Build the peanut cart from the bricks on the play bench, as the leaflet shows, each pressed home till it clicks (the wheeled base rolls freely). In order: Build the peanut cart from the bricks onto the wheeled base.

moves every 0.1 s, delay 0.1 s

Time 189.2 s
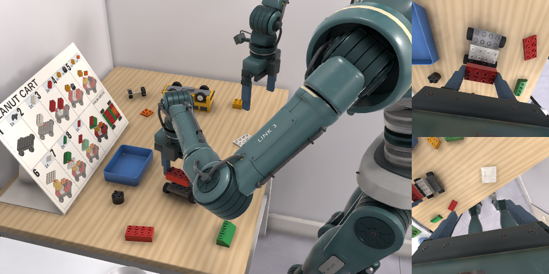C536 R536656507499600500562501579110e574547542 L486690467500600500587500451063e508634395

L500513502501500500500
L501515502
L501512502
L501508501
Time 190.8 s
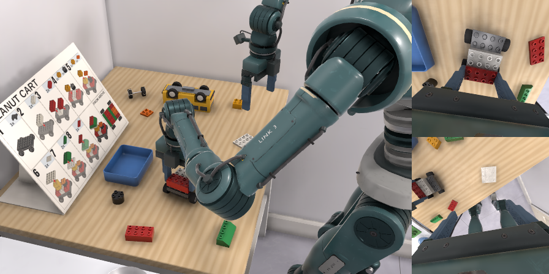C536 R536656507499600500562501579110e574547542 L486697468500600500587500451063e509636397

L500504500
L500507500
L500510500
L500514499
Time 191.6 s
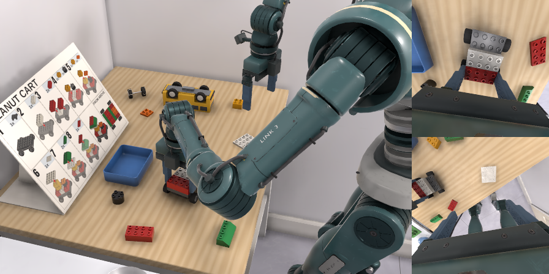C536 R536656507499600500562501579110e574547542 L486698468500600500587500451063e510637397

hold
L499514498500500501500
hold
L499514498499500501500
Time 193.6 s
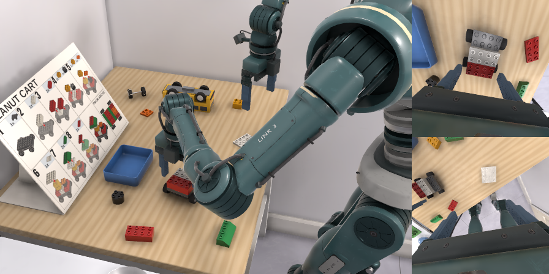C536 R536656507499600500562501579110e574547542 L486691467501600499587499451084e508635396

L479481468500488500500
L473498457500485500500
L470506452500483500500
L469507452500483500500
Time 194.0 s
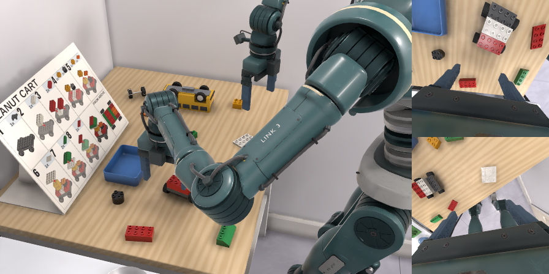C536 R536656507499600500562501579110e574547542 L476684453500600500595500468088e507628386

L471510455500484500500
L474515460500485501500
L484520475500491501500
L494524490
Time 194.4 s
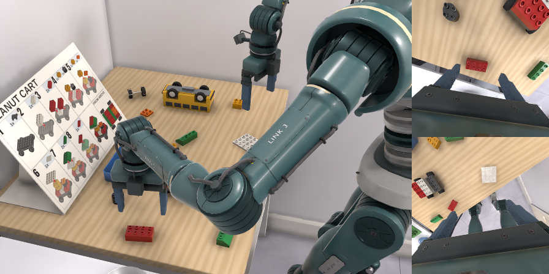C536 R536656507499600500562501579110e574547542 L464689435500600500600500490088e510623377

L500522498
L500516500500500500500
L500508500
hold
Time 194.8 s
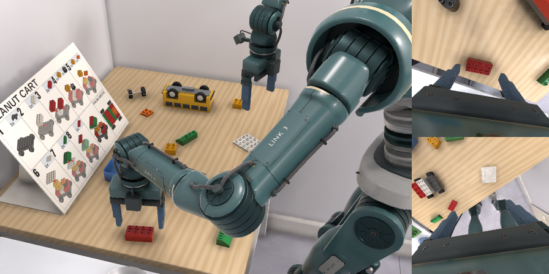C536 R536656507499600500562501579110e574547542 L464698434500600500600500491088e511625377

hold
hold
hold
L498507500
L496513500
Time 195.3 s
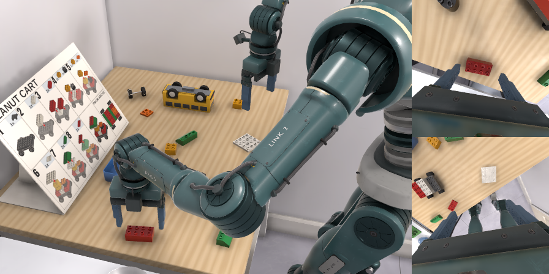C536 R536656507499600500562501579110e574547542 L464698434500600500600500491088e511626378

L497516501
L499516501
L500513500
L500508499
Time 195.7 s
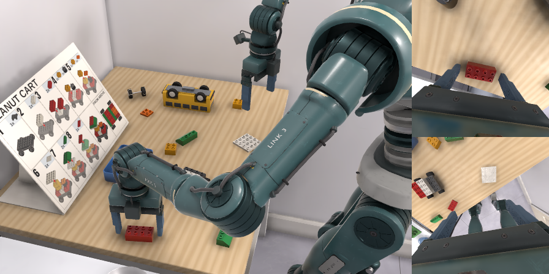C536 R536656507499600500562501579110e574547542 L463704434500600500600500491088e511628380

L500504500
hold
hold
L500500500500500500463
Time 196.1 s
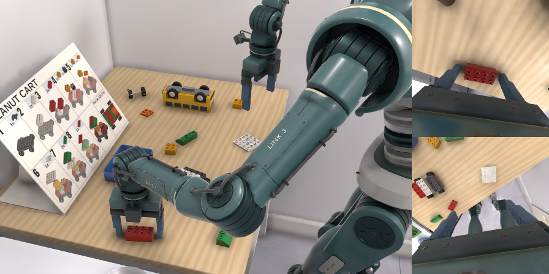C536 R536656507499600500562501579110e574547542 L463706434500600500600500491088e512629381

hold
hold
hold
hold
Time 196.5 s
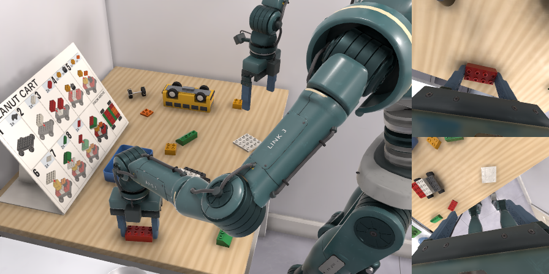C536 R536656507499600500562501579110e574547542 L463706434500600500600500491063e512629381

hold
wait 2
L500488500
L501476502
L507469510500503500500
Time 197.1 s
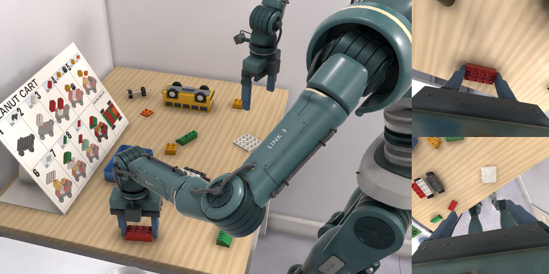C536 R536656507499600500562501579110e574547542 L463704434500600500600500491063e512629380

L514469521499506500500
L520475532499508500500
L525483539500509500500
L527487542500510499500
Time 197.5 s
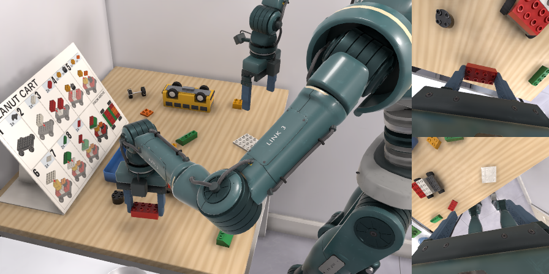C536 R536656507499600500562501579110e574547542 L468692442500600500599500484063e510626380

L527487543500511499500
L526487543500511500500
L527487543500510500500
L527488542501510500500
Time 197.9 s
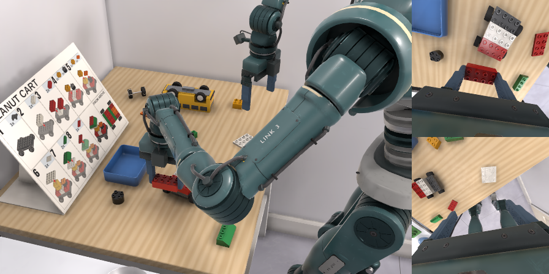C536 R536656507499600500562501579110e574547542 L479686460500600500595500469063e508631390

L527489542501510500500
L524495538500510499500
L521503533500509499500
L513513520
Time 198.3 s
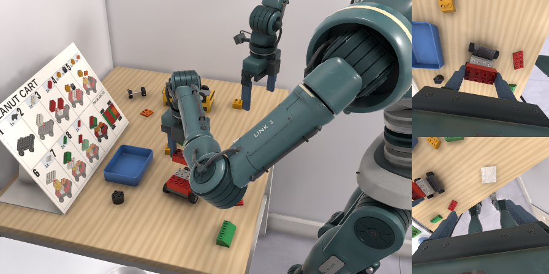C536 R536656507499600500562501579110e574547542 L491682477500600500589500455063e506636404

L505519507
L500518500
L500513499
L500507500
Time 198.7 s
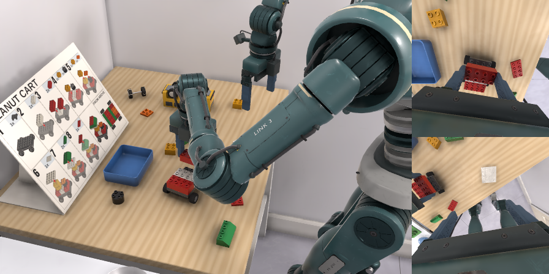C536 R536656507499600500562501579110e574547542 L494688482501600500587500452063e508638409

hold
hold
L500500500
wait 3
L500507500500501501500
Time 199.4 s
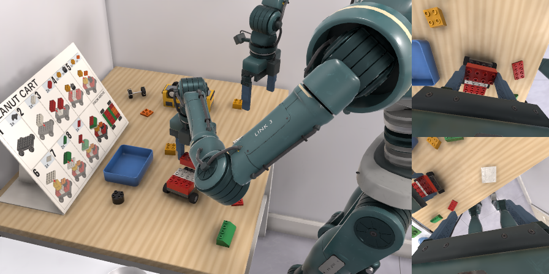C536 R536656507499600500562501579110e574547542 L494690482500600500587500452063e508639408

L499513499
L499515499
L499512499499500500500
L500507499
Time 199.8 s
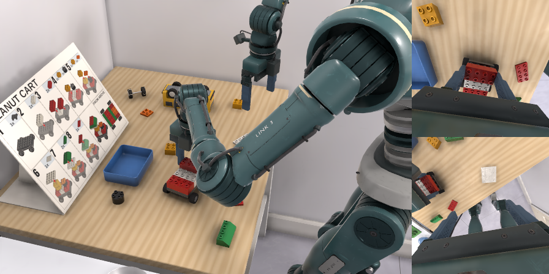C536 R536656507499600500562501579110e574547542 L494695482500600500587500451062e509639408

hold
hold
L500500500
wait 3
L500501500
L500502500501499500500
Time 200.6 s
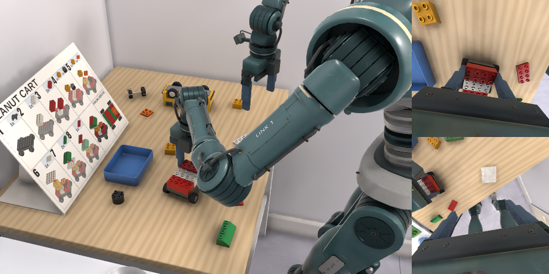C536 R536656507499600500562501579110e574547542 L494696482500600499587500451062e510640409

L500502500
L499501500
L500502500
L500503501
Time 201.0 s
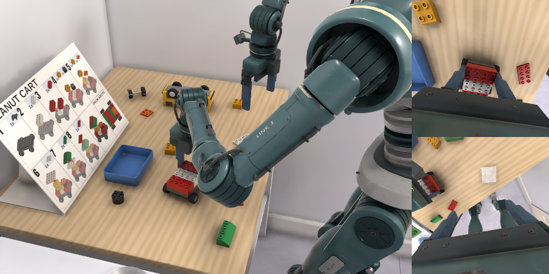C536 R536656507499600500562501579110e574547542 L494697482500600500587500451062e510640408

L500505500
L500508499
L499512499
L499515499
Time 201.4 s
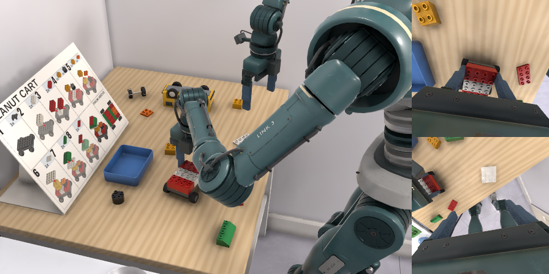C536 R536656507499600500562501579110e574547542 L494697482500600501587501451062e510640409

L499515499
L499515498499500501500
L499516498500500500500
L498516497500500499500
